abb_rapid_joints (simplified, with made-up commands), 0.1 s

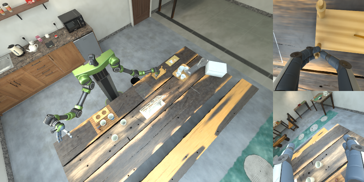R joints 58 72 87 78 -95 107, 578 -656 750, 84 -20 -51, -42 -83 -37, 126, tips 0 -75 146, 12 74 147, -12 74 147. L joints 66 38 54 -15 -60 -152, 332 820 86, 2 -9 -100, 0 100 -9, 3, tips 0 11 143, 12 -4 144, -12 -13 146. Torso joints 655. Base. Camera 1108 -143 1850, -39 24 -89, 63 78 -6
T_ROB_R: MoveAbsJ [58.2,71.5,87.0,78.3,-94.9,107.0], v10, fine, tool0;
T_ROB_R: g_MoveTo 126.1;
T_ROB_R: Set_thumb [0.0,-74.9,145.6];
T_ROB_R: Set_index [11.5,73.7,146.7];
T_ROB_R: Set_middle [-11.5,73.7,146.7];
T_ROB_L: MoveAbsJ [65.9,37.7,53.8,-14.5,-59.8,-151.9], v10, fine, tool0;
T_ROB_L: g_MoveTo 2.6;
T_ROB_L: Set_thumb [0.0,11.3,143.4];
T_ROB_L: Set_index [11.5,-3.7,144.4];
T_ROB_L: Set_middle [-11.5,-13.1,146.2];
Set_torso [654.7];
Set_base [0.0,0.0,0.0];

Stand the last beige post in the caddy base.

T_ROB_R: Set_thumb [0.0,-74.8,145.6];
T_ROB_R: Set_index [11.5,73.6,146.8];
T_ROB_R: Set_middle [-11.5,73.6,146.8];
T_ROB_L: MoveAbsJ [65.9,37.7,53.8,-14.5,-59.7,-151.8], v10, fine, tool0;
T_ROB_L: g_MoveTo 0.0;
T_ROB_L: Set_thumb [0.0,9.3,142.4];
T_ROB_L: Set_index [11.5,-3.7,145.1];
T_ROB_L: Set_middle [-11.5,-10.1,145.2];
Set_base [0.0,0.1,0.0];
